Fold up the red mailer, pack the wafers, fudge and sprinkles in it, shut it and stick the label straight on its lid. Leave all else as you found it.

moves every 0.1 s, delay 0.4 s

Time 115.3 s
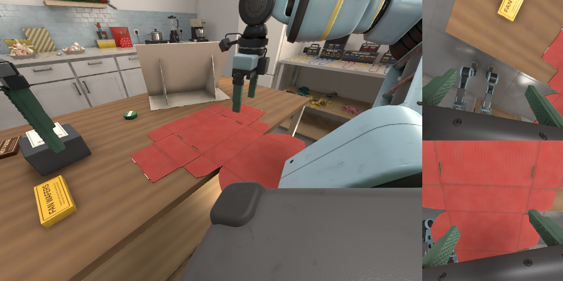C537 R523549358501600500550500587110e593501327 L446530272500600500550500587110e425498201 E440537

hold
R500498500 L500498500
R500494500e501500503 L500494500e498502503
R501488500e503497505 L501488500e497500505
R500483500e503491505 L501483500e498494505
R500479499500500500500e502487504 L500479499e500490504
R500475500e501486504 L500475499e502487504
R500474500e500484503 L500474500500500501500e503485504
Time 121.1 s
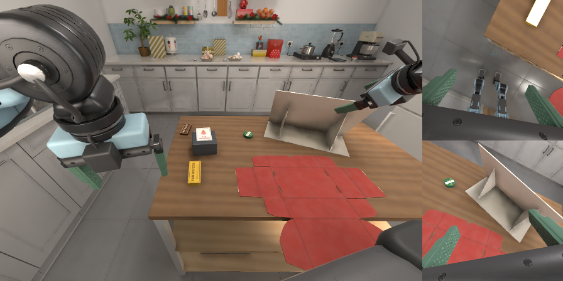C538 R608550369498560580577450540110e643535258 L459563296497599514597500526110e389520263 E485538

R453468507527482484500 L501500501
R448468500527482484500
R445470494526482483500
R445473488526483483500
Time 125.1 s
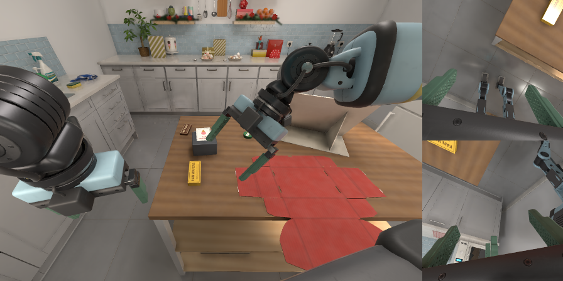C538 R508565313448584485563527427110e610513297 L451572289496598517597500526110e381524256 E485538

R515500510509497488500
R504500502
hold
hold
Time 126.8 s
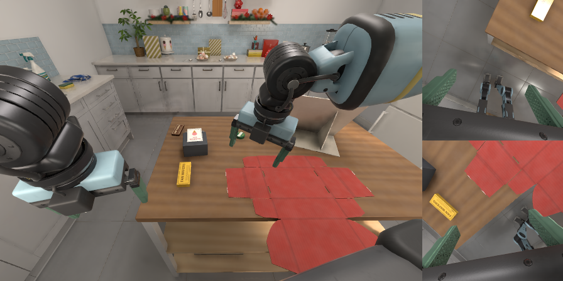C538 R527572325496598517586512451110e605509298 L451572289496598517597500526110e381524256 E485538

B495465494
B495464493
B495462493
B495462493
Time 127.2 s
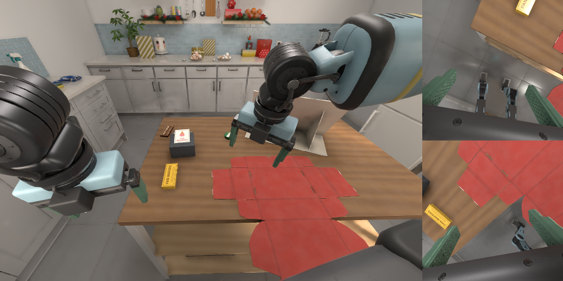C538 R527572325495598517586512451110e606509298 L451572289496598517597500526110e383524256 E485538

B495461493
B495461493
B495462494
B495463494
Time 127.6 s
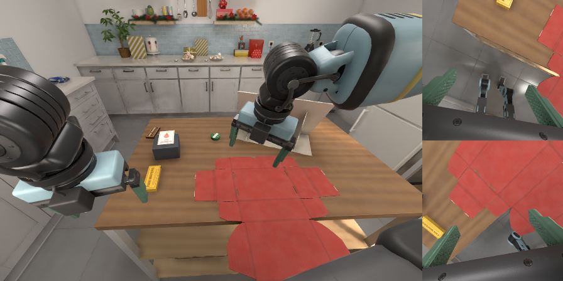C538 R527572325495598517586512451110e605509298 L451572289496598517597500526110e381524256 E485538

B495463493
B495464493
B496466494
B496468494
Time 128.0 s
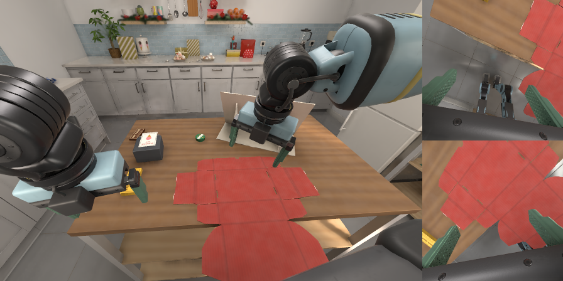C538 R527572325495598517586512451110e607509298 L451572289495598517597500526110e383524256 E485538

B496470495
B496472495
B497474496
B497477496
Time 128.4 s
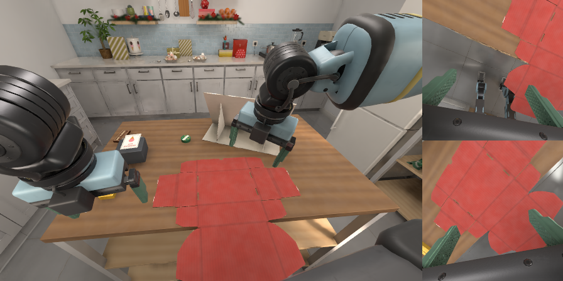C538 R527572325495598517586513451110e604509298 L451572289495598517597500526110e380524256 E485538

B498480496
B498483497
B498486498
B498489498
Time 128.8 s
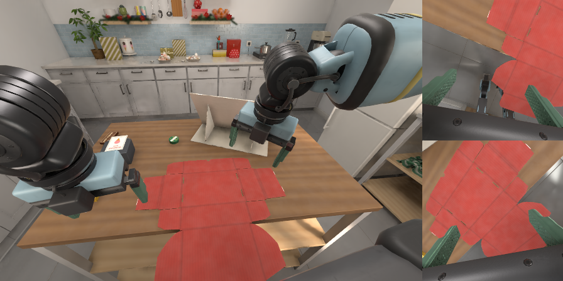C538 R527572325495598517586513451110e604509299 L451572289495598517597500526110e381524256 E485538

B499493498
L499500500 B500496499
hold
hold
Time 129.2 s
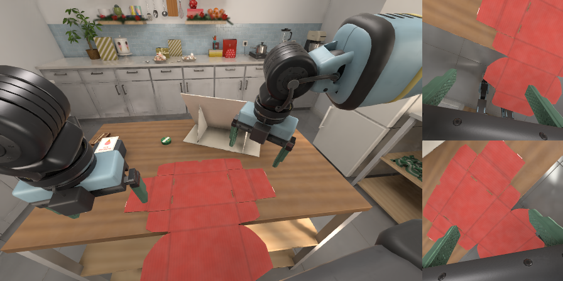C538 R527572325495598517586513451110e604509298 L451572289495598517597500526110e381524256 E485538

hold
hold
hold
hold
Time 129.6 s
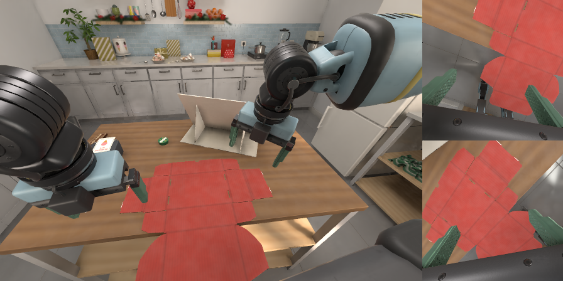C538 R527572325495598517586513451110e604509298 L451572289495598517597500526110e380524256 E485538

hold
E506506
E521520
E534533
E534533
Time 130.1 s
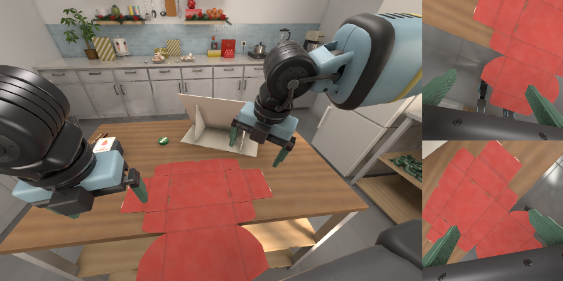C538 R527572325495598517586512451110e604509298 L451572289496598517597500526110e381524256 E485538

hold
hold
hold
hold
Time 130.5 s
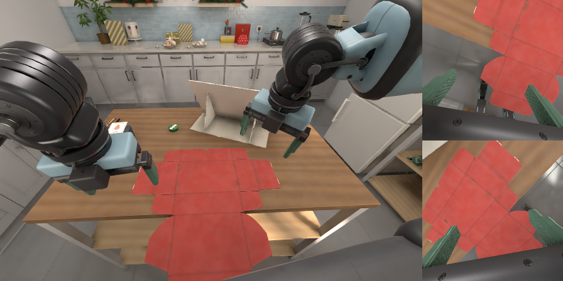C543 R536570323497598517582512444110e610507290 L457570294497598517599500517110e384522267 E490543

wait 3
R500498523502509506493
R500495546504517512487
R500495555504520514500e498508507
R500494556505520514493e495504507
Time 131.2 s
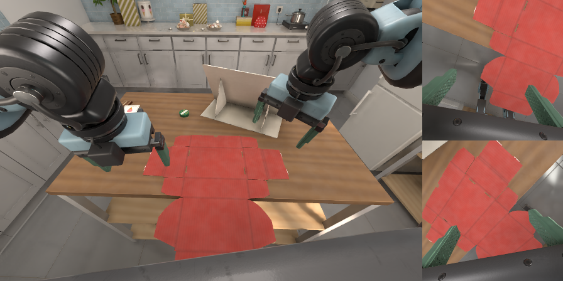C546 R541569322498598518578512439110e614506284 L461569297498598517599500512110e386521274 E493546

R500494555505521513500
R500493554505521513494
R500494555505520514500
R501494556506520514493
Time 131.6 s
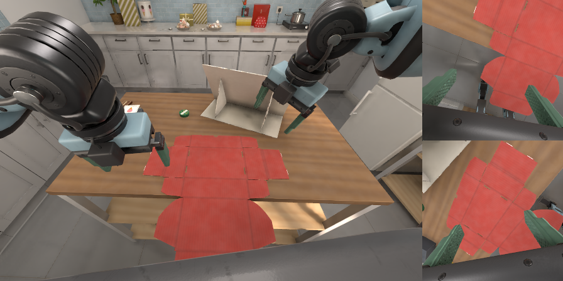C546 R540567334490597522566523428097e613509286 L461569297498598517599500512110e386521274 E493546

R501494556506521514500
R501493555505521514494e482505515
R501493555505520514500e480504515
R501493556506520514493
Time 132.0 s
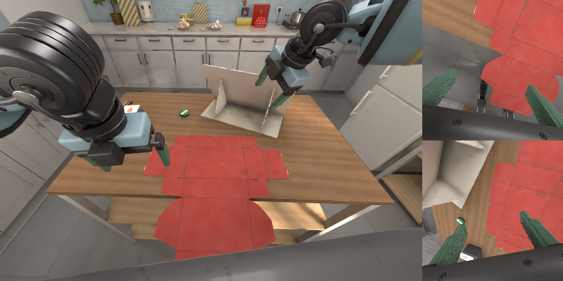C546 R540565358479592533535538414084e610512291 L461569297498598518599500512110e386521274 E493546

R502494556505521513500
R502492552505519513500
R501496532504512508500
hold
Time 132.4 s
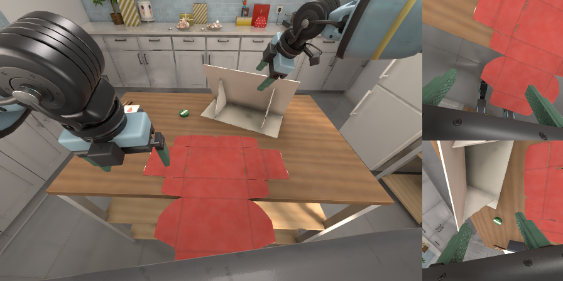C546 R540561385472583548494548413071e602515297 L461568297498598518599500512110e386521274 E493546

hold
hold
R502512506500500500483
R504524511500500500469
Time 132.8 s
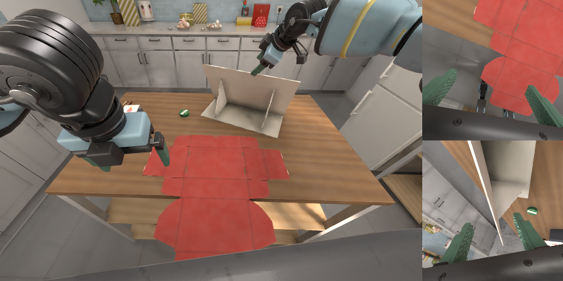C546 R541559404473576559465549420064e592519304 L461568297498598517599500512110e386521274 E493546

R505528512
R506523511501500500476
R505521510
R504518509
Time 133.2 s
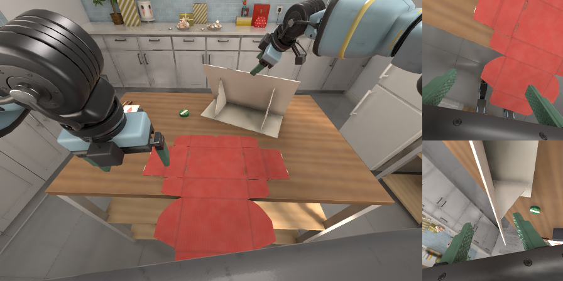C546 R541560406473575560464550421060e591520305 L461568297498598518599500512110e386521274 E493546

R503511506
hold
hold
R500500500500500500478
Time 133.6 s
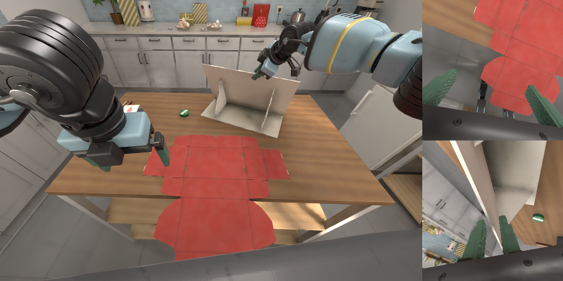C546 R543570410473575560464550422021e589527307 L461568297498598517599500512110e386521274 E493546

R500500500
hold
hold
hold
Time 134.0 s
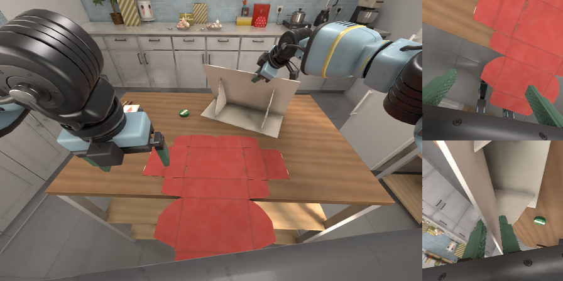C546 R544574412473575561464550422021e588529308 L461568297498598517599500512110e386521274 E493546

hold
R502492500500501500500
R507485500500502500500
R519485501501505500500
R532493501501509501500
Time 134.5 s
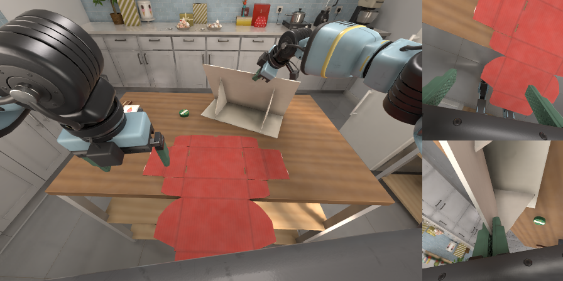C546 R544574412473575560464550421003e588530308 L461568297498598517599500512110e386521274 E493546

R539497501501511501500
R539498501501510500500e514494493
R538500501501510500500
R538498501501510500500
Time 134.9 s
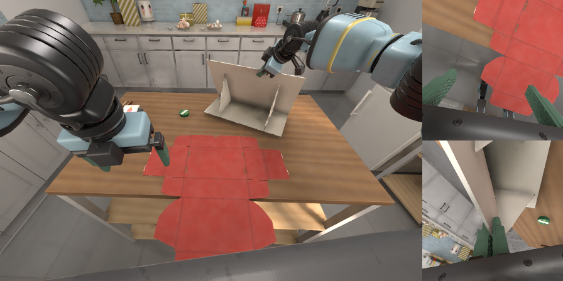C546 R550570413477575561459550423003e589527307 L461568297498598517599500512110e386521274 E493546

R539501500500510500500
R539498501501511500500
R539499501501511500500
R537500501501510500500
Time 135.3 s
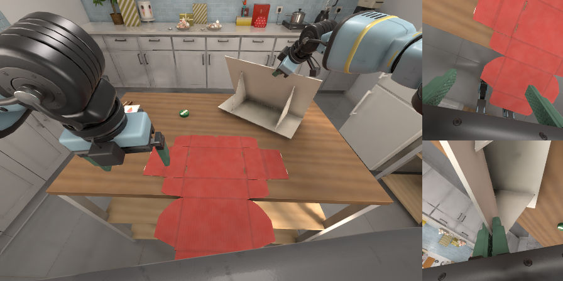C546 R567570414487575565447550431003e596526304 L461569298498598517599500512110e386521274 E493546

R529504500501507500500
R518507500501505500500
R509509500
R502509500
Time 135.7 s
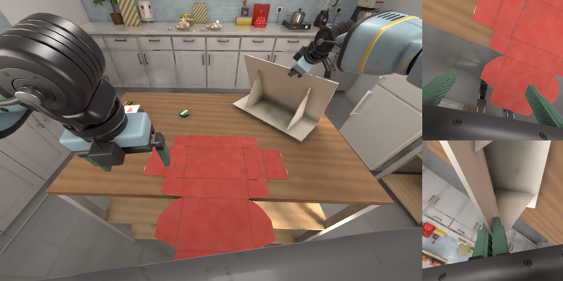C546 R584570414497575566437550441003e600526302 L461569297498598517599500512110e386521274 E493546

hold
R500501500
hold
hold
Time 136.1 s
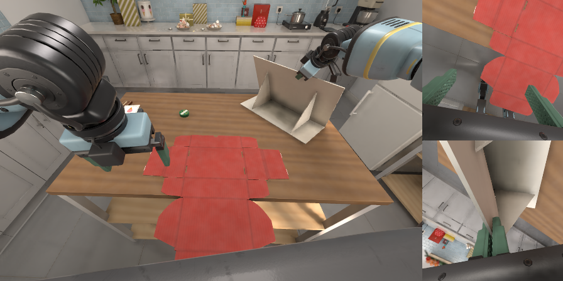C546 R591574415501575567433550445003e602528302 L461569297498598517599500512110e386521274 E493546

R500500501500500500527
hold
R500501500
hold
hold
